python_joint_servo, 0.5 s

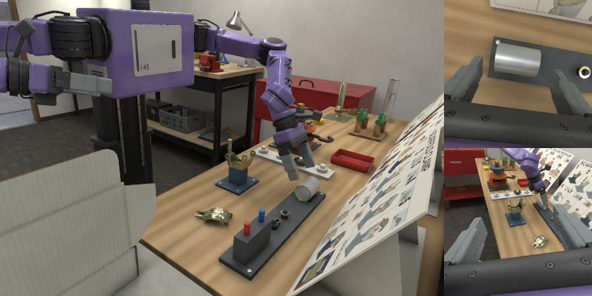R joints 87 130 85 131 8 -79 95, 310 -319 326, 35 91 -21, 92 -29 25, 94. L joints 83 27 78 87 35 73 52, 616 82 89, 48 0 -88, -1 -100 0, 94. Torso joints 792. Base. Camera 885 -646 460, -56 73 -39, 79 62 4
right.servo_j([1.523, 2.273, 1.476, 2.294, 0.144, -1.384, 1.664])
right.gripper.move(0.094)
left.servo_j([1.444, 0.470, 1.354, 1.522, 0.612, 1.282, 0.906])
left.gripper.move(0.094)
torso.move(0.792)
base.move(0.000, 0.000, 0.000)

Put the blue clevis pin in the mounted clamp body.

right.servo_j([1.582, 1.920, 1.407, 2.237, -0.376, -1.380, 0.977])
left.servo_j([1.447, 0.472, 1.354, 1.524, 0.614, 1.283, 0.904])
torso.move(0.791)
